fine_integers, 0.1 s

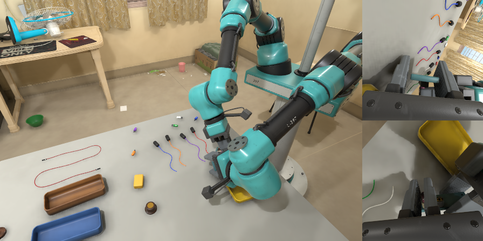R 732 82 58, -1 58 -82, 82 47 32, 9. L 800 81 39, -15 -84 -52, -5 -52 85, 42. Camera 1196 366 573, -54 -59 -60, -73 68 -1
73195,8246,5751,-12636,-24352,-7681,875,79989,8080,3923,21202,-1376,-1305,4187

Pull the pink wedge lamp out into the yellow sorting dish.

73200,8246,5758,-12639,-24355,-7683,0,79992,8083,3925,21192,-1371,-1292,259
